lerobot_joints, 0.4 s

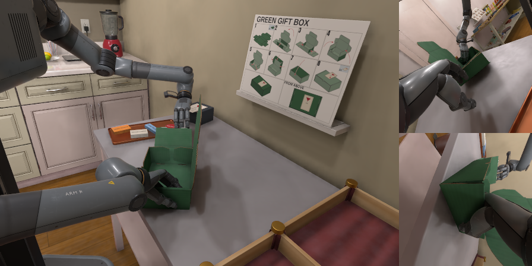R joints 20 44 -53 92 -130 19 113, 505 -43 27, 69 -2 -72, -2 100 -4, 4, tips 17 34 124, 24 54 125, 6 54 124, -13 53 121. L joints 18 46 -8 65 106 -92 -102, 499 348 74, 6 -38 -92, 3 93 -37, 55, tips 17 -11 124, 27 -82 125, 6 -83 125, -16 -83 121. Torso joints 760. Base. Camera 559 -601 529, 2 89 -45, 100 0 4
{"right_j1.pos": 20.1, "right_j2.pos": 43.8, "right_j3.pos": -52.9, "right_j4.pos": 92.4, "right_j5.pos": -129.6, "right_j6.pos": 19.3, "right_j7.pos": 112.9, "right_grip.pos": 4, "right_thumb_x.pos": 16.8, "right_thumb_y.pos": 33.9, "right_thumb_z.pos": 123.5, "right_index_x.pos": 24.1, "right_index_y.pos": 53.9, "right_index_z.pos": 125.0, "right_middle_x.pos": 5.6, "right_middle_y.pos": 54.3, "right_middle_z.pos": 124.4, "right_ring_x.pos": -13.1, "right_ring_y.pos": 53.2, "right_ring_z.pos": 120.9, "left_j1.pos": 18.1, "left_j2.pos": 45.8, "left_j3.pos": -7.7, "left_j4.pos": 65.1, "left_j5.pos": 105.7, "left_j6.pos": -91.8, "left_j7.pos": -102.0, "left_grip.pos": 57, "left_thumb_x.pos": 17.1, "left_thumb_y.pos": -11.5, "left_thumb_z.pos": 124.0, "left_index_x.pos": 26.8, "left_index_y.pos": -82.4, "left_index_z.pos": 124.5, "left_middle_x.pos": 5.6, "left_middle_y.pos": -82.7, "left_middle_z.pos": 124.7, "left_ring_x.pos": -15.8, "left_ring_y.pos": -82.8, "left_ring_z.pos": 121.1, "t1.pos": 760.1, "forward.pos": 0.0, "left.pos": 0.0, "turn_left.pos": 0.0}

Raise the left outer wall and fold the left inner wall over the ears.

{"right_j1.pos": 20.2, "right_j2.pos": 43.7, "right_j3.pos": -52.9, "right_j4.pos": 92.4, "right_j5.pos": -129.6, "right_j6.pos": 19.2, "right_j7.pos": 112.8, "right_grip.pos": 0, "right_thumb_x.pos": 21.8, "right_thumb_y.pos": 62.6, "right_thumb_z.pos": 111.5, "right_index_x.pos": 23.1, "right_index_y.pos": 35.7, "right_index_z.pos": 116.9, "right_middle_x.pos": 5.6, "right_middle_y.pos": 49.9, "right_middle_z.pos": 122.2, "right_ring_x.pos": -13.1, "right_ring_y.pos": 49.0, "right_ring_z.pos": 119.0, "left_j1.pos": 14.5, "left_j2.pos": 45.3, "left_j3.pos": -8.5, "left_j4.pos": 75.7, "left_j5.pos": 105.2, "left_j6.pos": -87.1, "left_j7.pos": -95.5, "left_grip.pos": 57, "left_thumb_x.pos": 17.1, "left_thumb_y.pos": -11.1, "left_thumb_z.pos": 124.0, "left_index_x.pos": 26.8, "left_index_y.pos": -82.9, "left_index_z.pos": 124.2, "left_middle_x.pos": 5.6, "left_middle_y.pos": -83.4, "left_middle_z.pos": 124.6, "left_ring_x.pos": -16.0, "left_ring_y.pos": -82.6, "left_ring_z.pos": 121.0, "t1.pos": 759.7, "forward.pos": 0.0, "left.pos": 0.0, "turn_left.pos": 0.0}
